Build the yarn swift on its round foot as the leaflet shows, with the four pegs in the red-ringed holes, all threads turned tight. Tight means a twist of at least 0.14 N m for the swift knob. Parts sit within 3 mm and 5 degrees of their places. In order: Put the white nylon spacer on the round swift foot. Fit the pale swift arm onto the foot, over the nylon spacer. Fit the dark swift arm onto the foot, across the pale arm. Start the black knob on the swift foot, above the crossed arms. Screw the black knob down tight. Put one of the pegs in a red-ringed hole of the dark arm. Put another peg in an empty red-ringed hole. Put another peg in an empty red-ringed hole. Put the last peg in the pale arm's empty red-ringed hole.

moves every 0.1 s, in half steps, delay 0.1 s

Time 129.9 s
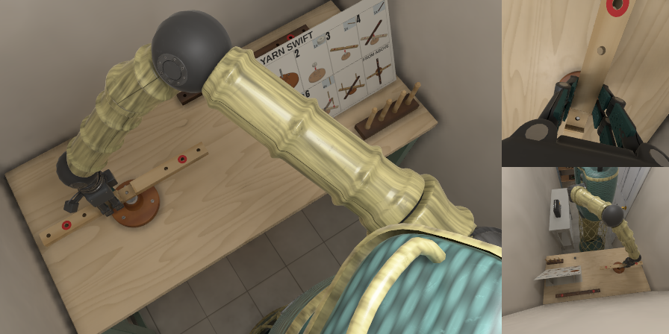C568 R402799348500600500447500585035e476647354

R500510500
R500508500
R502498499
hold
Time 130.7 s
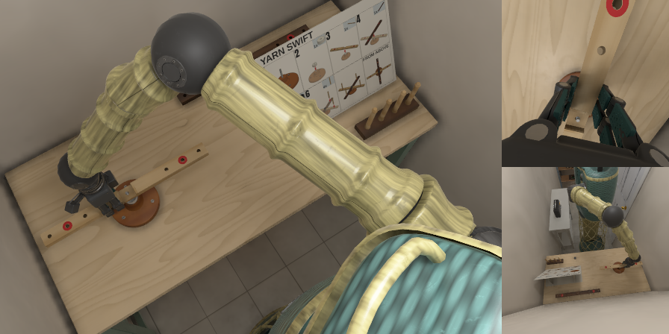C568 R402801348500600500447500585035e476648354

R500498500
hold
R498500501
hold
R498502501
R498504501
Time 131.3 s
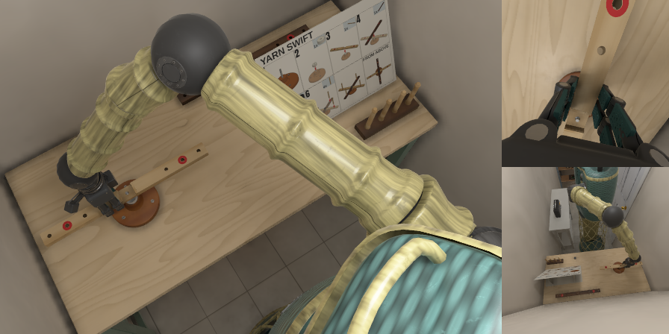C568 R402801348500600500447500585035e475648354

R500508500
R500508500
R502510499
R500510500
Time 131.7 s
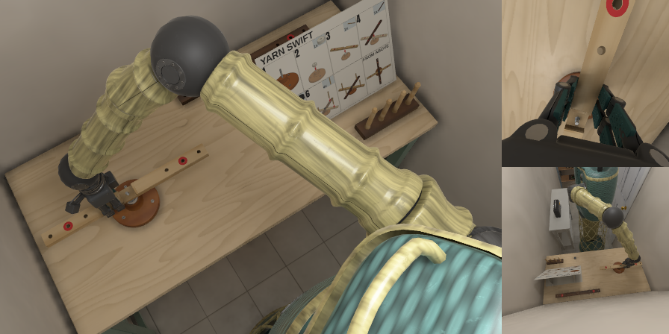C568 R402803348500600500447500585035e475649354

R499510498
R499510498
R500510500
R500506500
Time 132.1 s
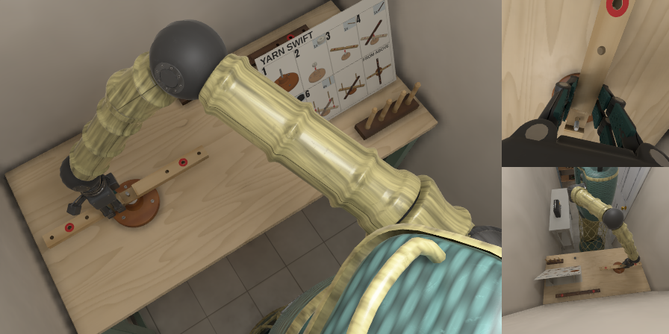C568 R402805348500600500447501585036e474651354

R500498500
hold
hold
hold
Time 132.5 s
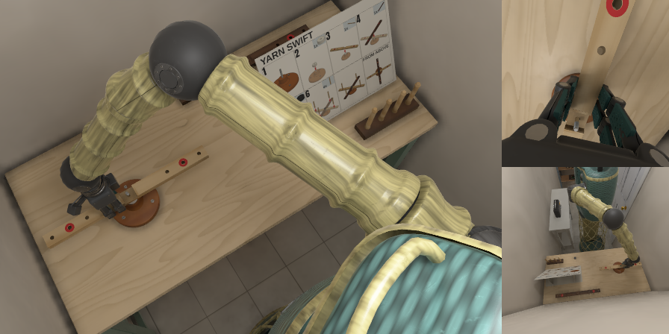C568 R401805348500600500447501585035e474652354

hold
hold
R500500500500500500516
hold
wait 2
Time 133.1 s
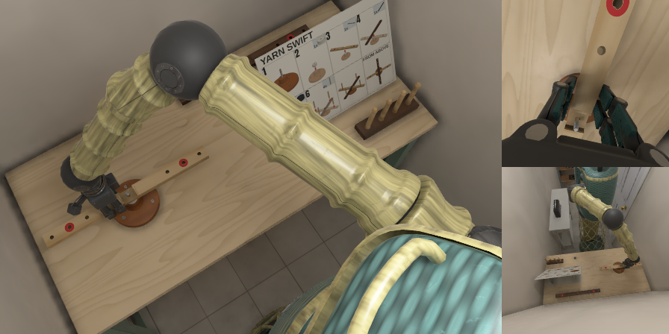C568 R401805348500600499447500585049e474652354

hold
hold
hold
R503474501
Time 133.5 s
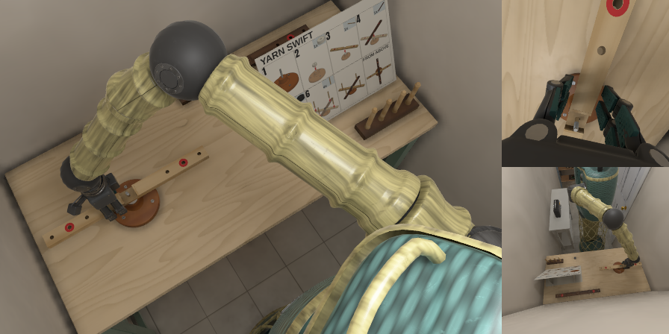C568 R401805348500600500447500585052e474652354

R506448506
R520438528
R539444553
R553460578500500500500
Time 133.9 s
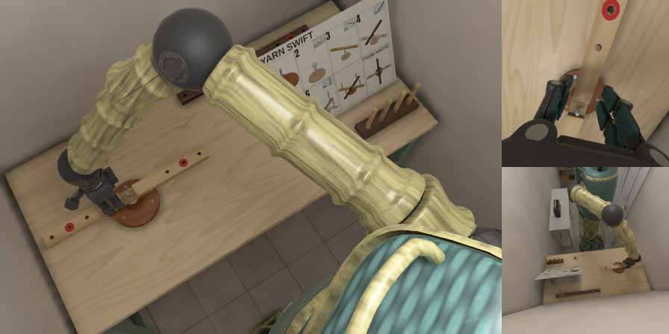C568 R403797350500600500447500585052e478644356

R559480588500500500503
R563494590e559490559
R563500590e561498561
R566504591e558504558
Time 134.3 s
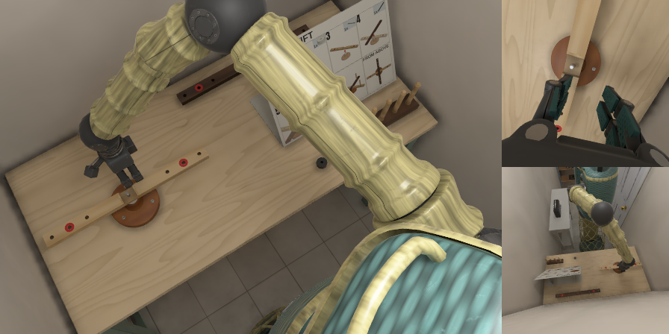C568 R416791368499600500447500585055e490638367

R564506592e558504553
R563508590e557508551
R561506591e559510550
R560506590502500499503e558512546
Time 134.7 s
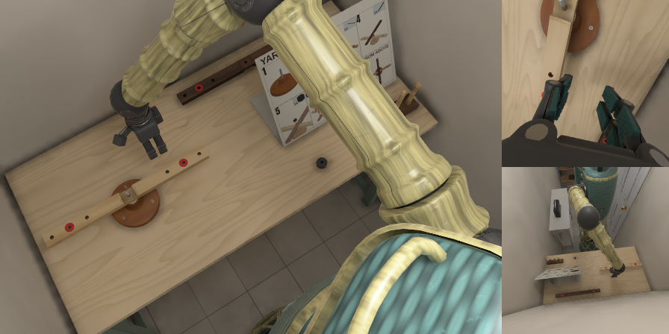C568 R430792389500600500447500585055e503639379

R563506590
R565508589
R563506590
R563506590500500500500
